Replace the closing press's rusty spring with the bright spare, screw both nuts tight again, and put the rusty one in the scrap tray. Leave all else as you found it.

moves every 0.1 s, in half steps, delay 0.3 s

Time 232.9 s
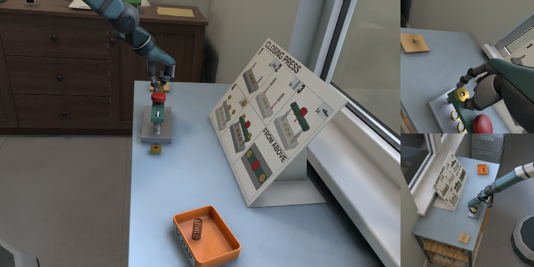C531 R481603479500600500587500549004t500531624i530557625m507544571e394501426

Rt513508498i493492496
Rt513509497i493491496
Rt513510497i493490496
Ri495489496
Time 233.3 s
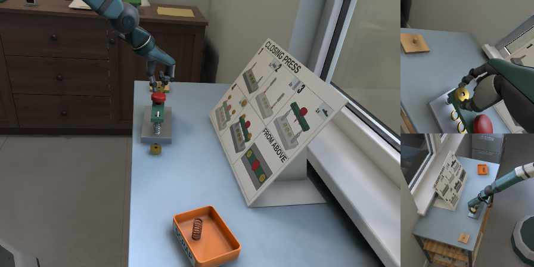C531 R481603479500600500587500549009t504528624i526561625m507544571e394501426

Rt509512497
Rt503498500i498502500
Rt501495500i499505500
Rt499496500i501504500
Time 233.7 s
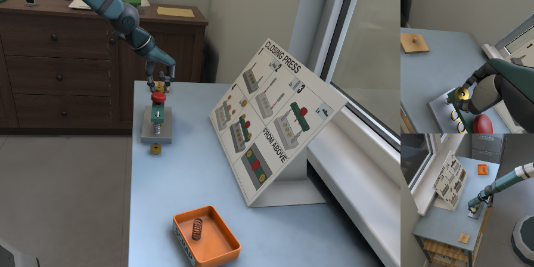C531 R481603479500600500587500549014t513525624i517563625m507544571e394501426

Rt493498500i507502500
Rt487503500i513497500
Rt484507500i515493500
Rt489509500i510492500
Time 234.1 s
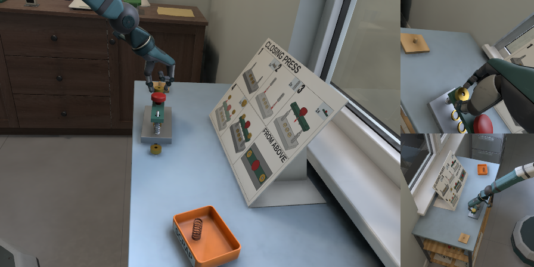C531 R481603479500600500587500549020t514521624i516567625m507544571e394501426

Rt497510500i502491499
Rt506512499i496489497
Rt510512499i493488497
Rt510507500i494491498
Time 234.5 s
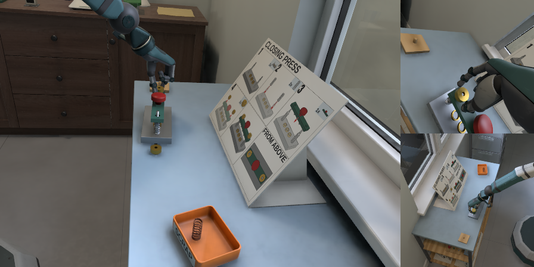C531 R481603479500600500587500549010t498527624i532561626m507544571e394501426

Rt510506499i494492497
Rt510506499i493492496
Rt511507498i493492496
Rt512508498i493492496
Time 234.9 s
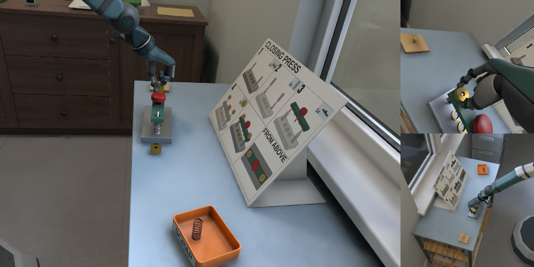C531 R481603479500600500587500549005t501531625i530558626m507544571e394501426

Rt513509497i493491496
R500500498t513510497i493491496
Rt512511497
Rt510512497i497489496
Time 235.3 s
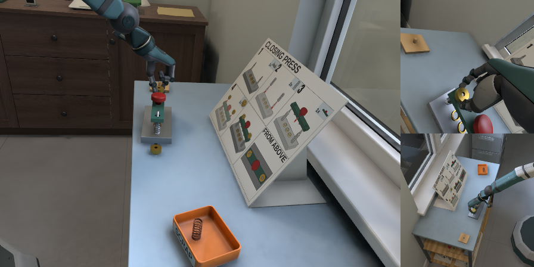C531 R481603479500600500587500549011t505527624i524561625m507544571e394501426

Rt504499500i497501500
Rt503496500i499504500
Rt501495500i500504500
R500500500t497497500i505502500
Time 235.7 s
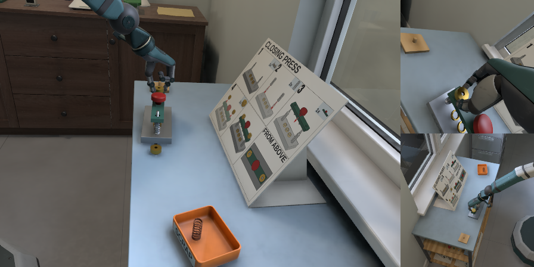C531 R481603479500600500587500549014t513525624i516564625m507544571e394501426

Rt489501500i511499500
Rt484506500i515495500
Rt485508500i513493500
Rt494509500i506491500
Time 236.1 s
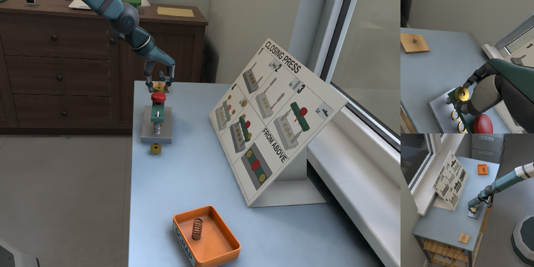C531 R481603479500600500587500549020t513520624i518568625m507544571e394501426

Rt503511499i498489498
Rt509513499i493487497
Rt510508500i493490497
Rt510506500i494492497
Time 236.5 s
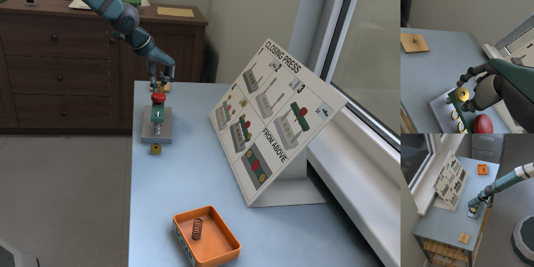C531 R481603479500600500587500549008t498529624i532560626m507544571e394501426

Rt510506499i493492496
Rt511506498i493492496
Rt511507498i492492496
Rt512508498i493491496
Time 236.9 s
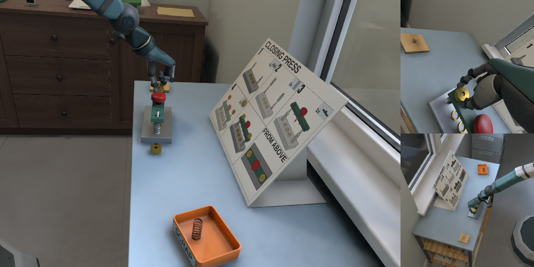C531 R481603479500600500587500549005t502531625i529558626m507544571e394501426

Rt512509497i493491496
Rt511511497i494490496
Rt510512497
Rt505500500i497500500
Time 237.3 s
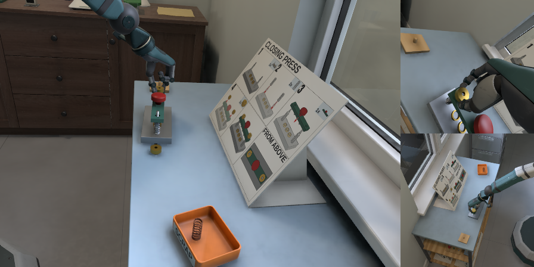C531 R481603479500600500587500549012t507526624i522562626m507544571e394501426

Rt502497500i499503500
Rt501496500i499504500
Rt498497500i502503500
Rt491499500i508501500
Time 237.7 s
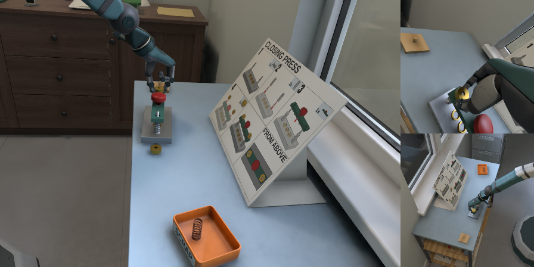C531 R481603479500600500587500549016t514524625i515565626m507544571e394501426

Rt486504500i514496500
Rt484508500i515493500
Rt490509499i509492499
Rt499510499i501491498
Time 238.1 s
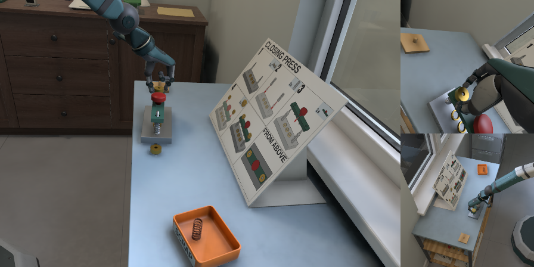C531 R481603479500600500587500549020t510521625i520568626m507544571e394501426

Rt507512499i494488497
Rt510512499i493488497
Rt510506500i494491498
hold
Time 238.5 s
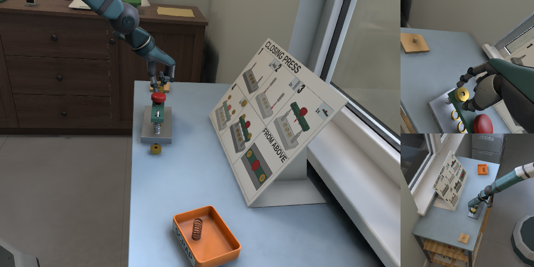C531 R481603479500600500587500549005t499531624i531558625m507544571e394501426

Rt511506499i494492496
Rt512506498i493492496
Rt512507498i492492496
Rt513508497i492492496
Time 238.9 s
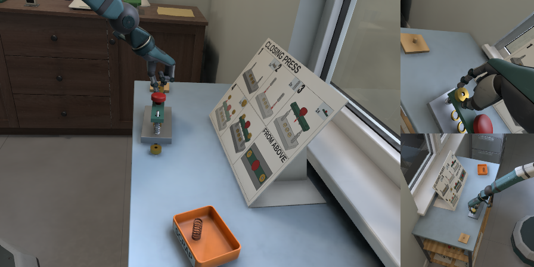C531 R481603479500600500587500549006t502531624i529558626m507544571e394501426

Rt512510497i493490496
Rt511511497
Rt509512497i497489497
Rt504498500i498502500
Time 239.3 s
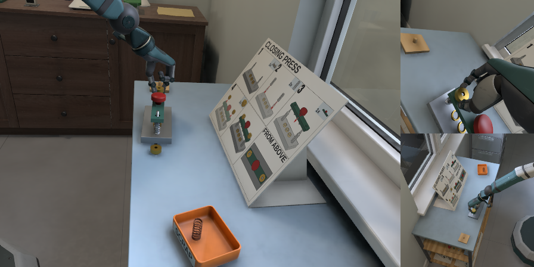C531 R481603479500600500587500549012t508526624i521563625m507544571e394501426

Rt502496500i499505500
Rt500496500i501504500
Rt494498500i506502500
Rt488502500i512498500
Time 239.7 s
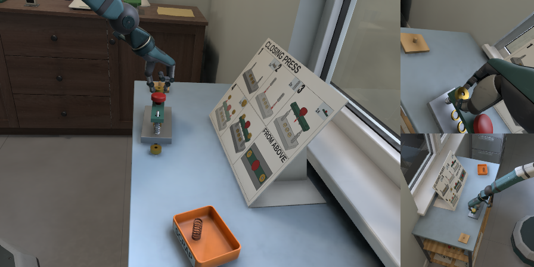C531 R481603479500600500587500549016t515524624i515565625m507544571e394501426

Rt484506500i515494500
Rt487508500i511492500
Rt495509500i504491499
Rt504511500i497489498
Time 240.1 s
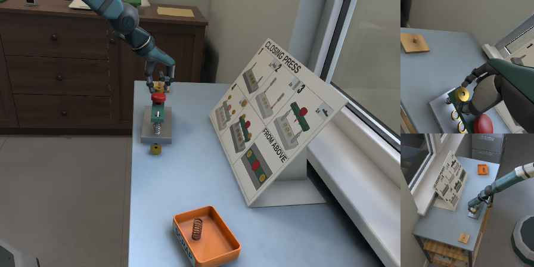C531 R481603479500600500587500549018t507522624i524567626m507544571e394501426

Rt509512499i493488497
Rt511507499
Ri494492497
Rt511506499i494492496
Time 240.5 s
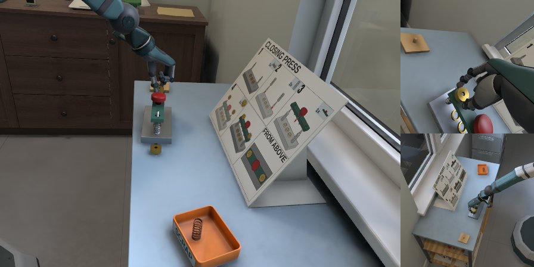C531 R481603479500600500587500549004t500531625i531557625m507544571e394501426

Rt511507499i493492496
Rt511507498i492492496
Rt512508498i493491496
Rt512509497i493490496
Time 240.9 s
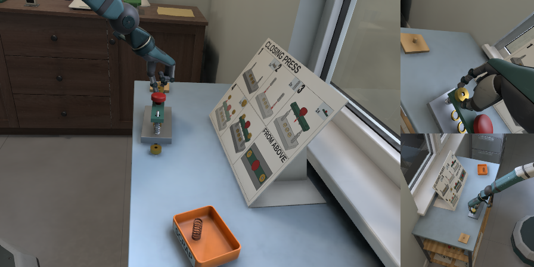C531 R481603479500600500587500549007t503529624i528559625m507544571e394501426

Rt511511497i495490496
Rt510512497i496489497
Rt504499500i497501500
Rt502496500i498503500
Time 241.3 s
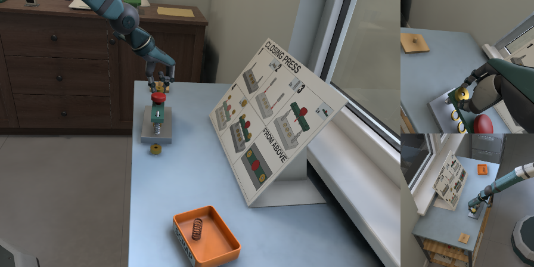C531 R481603479500600500587500549013t510525624i519563626m507544571e394501426

Rt501495500i500504500
R500500500t497497500i504503500
Rt490500500i510500500
Rt484505500i514496500
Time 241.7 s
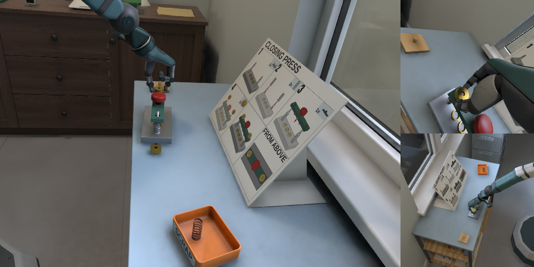C531 R481603479500600500587500549017t515523624i515566626m507544571e394501426

Rt485508500i514493500
Rt492509499i507492499
Rt501511499i499490498
Rt508512499i494488497
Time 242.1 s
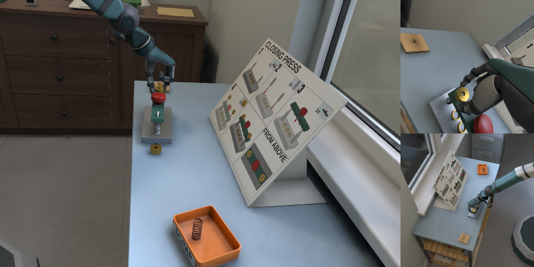C531 R481603479500600500587500549017t503523625i527565626m507544571e394501426

Rt509511499i493488497
Rt510507500i494491497
Rt511506500i494492497
Rt511506499i493492496
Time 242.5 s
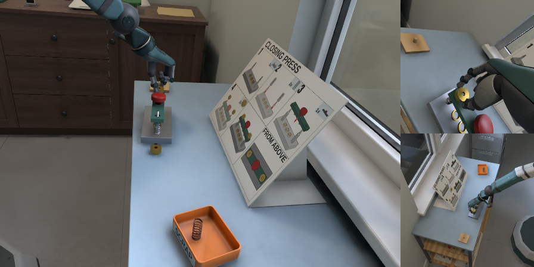C531 R481603479500600500587500549004t500532624i530558625m507544571e394501426

Rt512507498i493492496
Rt512508498i492491496
Rt513509497i493491496
Rt512510497i494490496
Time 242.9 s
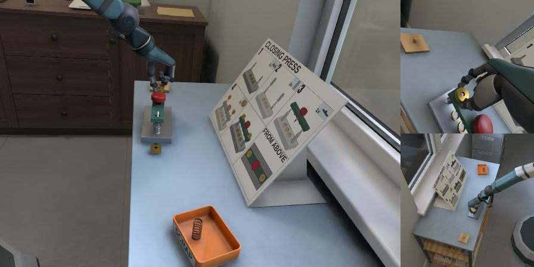C531 R481603479500600500587500549008t503529625i527560626m507544571e394501426

Rt510511497i495489496
Rt508512497
Rt503498500i498502500
Rt501495500i500505500
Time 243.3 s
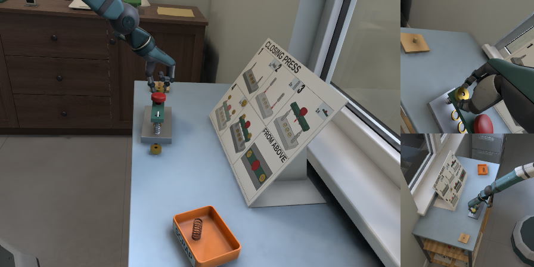C531 R481603479500600500587500549013t512525624i518563625m507544571e394501426

Rt499496500i502504500
Rt493498500i507502500
Rt486503500i513497500
Rt484507500i515493500
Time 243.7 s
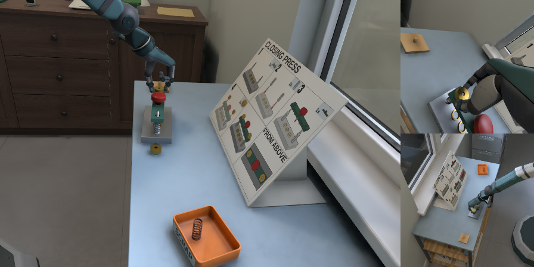C531 R481603479500600500587500549018t515522624i515566625m507544571e394501426

Rt488509500i510492500
Rt498510500i503491499
Rt506512499i496489498
Rt510512499i493488497
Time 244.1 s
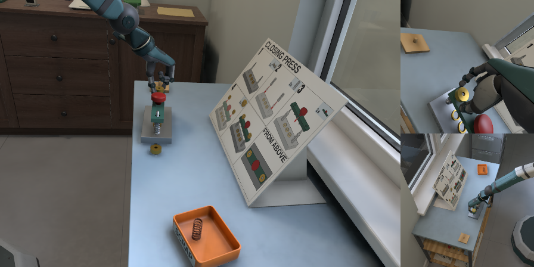C531 R481603479500600500587500549014t500524625i530563626m507544571e394501426

Rt510507499i493491497
Rt510506500
Rt511506499i493492496
Rt511507498i493492496
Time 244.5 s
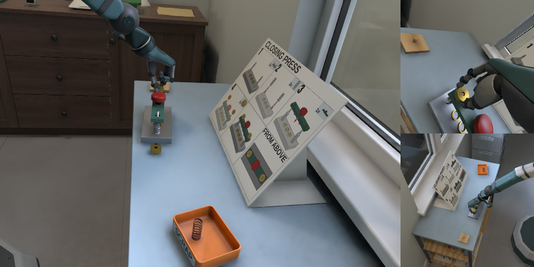C531 R481603479500600500587500549004t500532624i530557626m507544571e394501426

Rt512507498i492492496
Rt512508497i493491496
Rt512510497i494490496
Rt511511497i495489496
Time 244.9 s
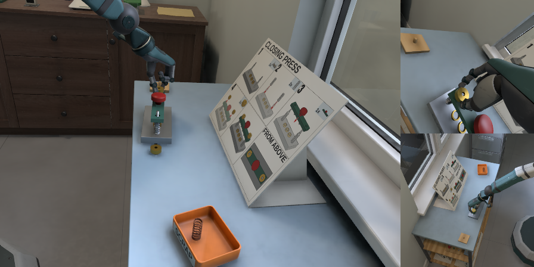C531 R481603479500600500587500549009t504528624i526561626m507544571e394501426

Rt509512497
Rt504499500i497501500
Rt502496500i499504500
Rt500496500i500505500
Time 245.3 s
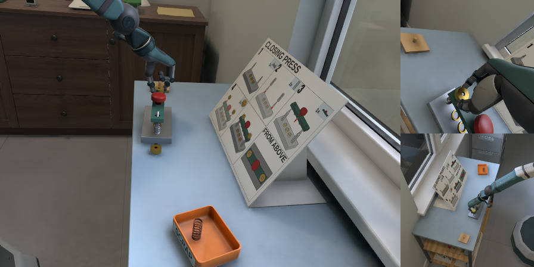C531 R481603479500600500587500549014t513525624i517563625m507544571e394501426

Rt496497500i505503500
Rt489501500i511499500
Rt484505500i515494500
Rt485508500i513492500
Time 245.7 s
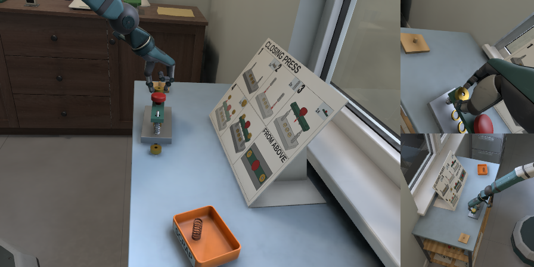C531 R481603479500600500587500549020t514521624i516568625m507544571e394501426

Rt493509499i506492499
Rt503511499i498490498
Rt509513499i493488497
Rt511508500
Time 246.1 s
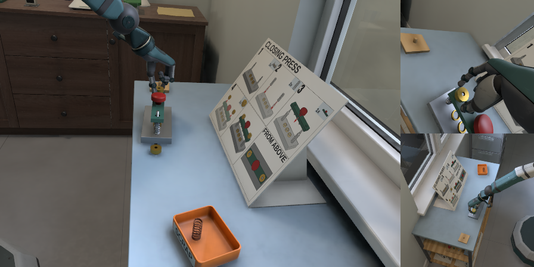C531 R481603479500600500587500549012t498526625i532562626m507544571e394501426

Ri494491497
Rt511506500i494491497
Rt511506499i493492496
Rt513507498i493492496
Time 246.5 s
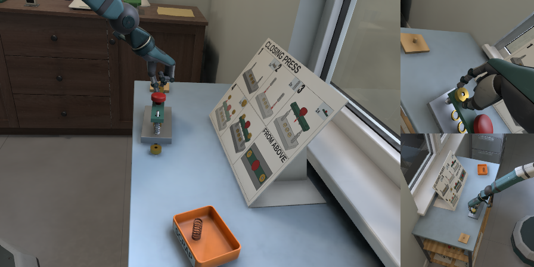C531 R481603479500600500587500549005t500531624i530558626m507544571e394501426

Rt513507498i492492496
Rt514509497i493491496
Rt513510497i494490496
Rt512511497i496489496
